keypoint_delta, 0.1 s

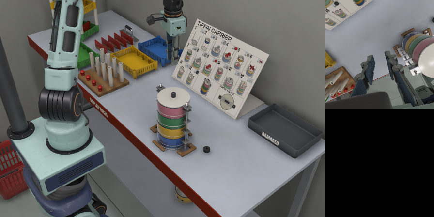R 36 738 1229, 1 100 4, 40 3 -92, 28. Base. Camera 1011, 0 63 78, 100 0 0

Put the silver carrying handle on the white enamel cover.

R499515530508499506494500501 B500500500
